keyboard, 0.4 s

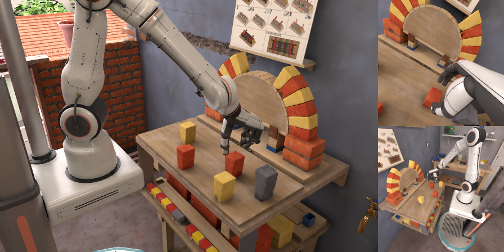R 165 564 921, -7 99 11, 82 -1 58, 69, tips 22 21 177, 33 111 178, 9 111 178, -14 57 94, -31 55 84. Base. Camera 709, 0 46 89, 100 1 0

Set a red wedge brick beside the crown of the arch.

> a1 f3 x1
